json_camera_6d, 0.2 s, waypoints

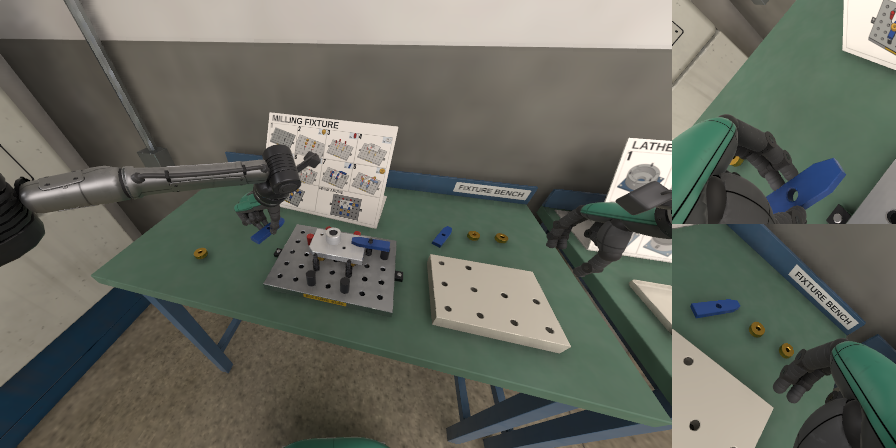R 411 55 394, 0 76 65, 15 -65 75, 48, tips 15 15 124, 24 78 126, 6 78 125, -10 40 66, -21 39 60. L -169 7 556, -1 75 67, 82 38 -42, 20, tips 15 -30 124, 23 -65 125, 6 -65 125, -10 -42 56, -22 -41 51. Base. Head -2 35. Camera 473, 0 -75 -66
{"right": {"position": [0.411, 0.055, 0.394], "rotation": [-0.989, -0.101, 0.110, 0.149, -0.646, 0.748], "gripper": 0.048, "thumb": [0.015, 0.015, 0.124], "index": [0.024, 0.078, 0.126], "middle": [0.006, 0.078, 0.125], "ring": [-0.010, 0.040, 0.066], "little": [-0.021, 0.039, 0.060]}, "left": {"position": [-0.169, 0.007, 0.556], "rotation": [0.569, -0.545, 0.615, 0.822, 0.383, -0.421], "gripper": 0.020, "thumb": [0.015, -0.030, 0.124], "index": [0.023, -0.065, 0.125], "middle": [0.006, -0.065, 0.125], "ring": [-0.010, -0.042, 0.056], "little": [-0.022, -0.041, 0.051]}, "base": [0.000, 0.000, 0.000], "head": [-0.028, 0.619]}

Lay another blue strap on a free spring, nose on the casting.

{"right": {"position": [0.411, 0.055, 0.393], "rotation": [-0.991, -0.095, 0.098, 0.136, -0.649, 0.749], "gripper": 0.048, "thumb": [0.015, 0.015, 0.124], "index": [0.024, 0.079, 0.125], "middle": [0.006, 0.078, 0.125], "ring": [-0.010, 0.040, 0.066], "little": [-0.021, 0.039, 0.060]}, "left": {"position": [-0.085, 0.026, 0.508], "rotation": [0.346, -0.615, 0.708, 0.938, 0.236, -0.253], "gripper": 0.006, "thumb": [0.018, -0.056, 0.114], "index": [0.022, -0.053, 0.121], "middle": [0.006, -0.053, 0.119], "ring": [-0.011, -0.042, 0.056], "little": [-0.021, -0.040, 0.052]}, "base": [0.000, 0.000, 0.001], "head": [-0.028, 0.619]}
